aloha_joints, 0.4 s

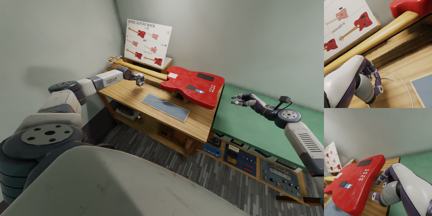R joints 45 41 -48 72 118 -37 7, 671 -162 969, -4 91 -41, 100 4 0, 10, tips 15 29 125, 16 65 125, 6 44 74, -10 40 66, -21 39 59. L joints 51 58 -64 64 77 -32 7, 657 474 849, 9 -10 -99, -99 -4 -9, 0, tips 17 -39 107, 20 -50 108, 7 -44 67, -10 -41 59, -21 -41 54. Torso joints 738. Base. Head 26 53. Camera 117 32 1441, 54 26 -80, 44 -90 0
[0.894, 1.015, -1.122, 1.123, 1.346, -0.554, 0.122, 0.00, 0.017, -0.039, 0.107, 0.020, -0.050, 0.108, 0.007, -0.044, 0.067, -0.010, -0.041, 0.059, -0.021, -0.041, 0.054, 0.788, 0.720, -0.840, 1.251, 2.065, -0.647, 0.127, 0.10, 0.015, 0.029, 0.125, 0.016, 0.065, 0.125, 0.006, 0.044, 0.074, -0.010, 0.040, 0.066, -0.021, 0.039, 0.059, 0.738, 0.000, 0.000, 0.000, 0.453, 0.925]

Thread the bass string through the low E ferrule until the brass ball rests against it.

[0.876, 1.058, -1.107, 1.263, 1.321, -0.561, 0.223, 0.00, 0.018, -0.043, 0.104, 0.021, -0.047, 0.105, 0.007, -0.044, 0.067, -0.010, -0.041, 0.060, -0.021, -0.041, 0.054, 0.788, 0.720, -0.841, 1.252, 2.065, -0.647, 0.127, 0.11, 0.015, 0.029, 0.125, 0.015, 0.064, 0.126, 0.006, 0.044, 0.074, -0.010, 0.040, 0.066, -0.021, 0.039, 0.059, 0.738, 0.000, 0.000, 0.000, 0.451, 0.925]
